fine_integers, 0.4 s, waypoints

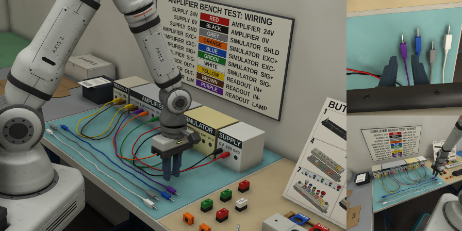R 303 -295 58, -1 0 -100, -89 46 1, 23. Base. Camera -719 -658 700, 86 31 -40, 35 -94 4
30292,-29537,5802,16307,-26806,-69,2277,0,0,0

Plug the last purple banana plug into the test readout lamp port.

30429,-29598,1634,16531,-26749,0,2202,3,0,0
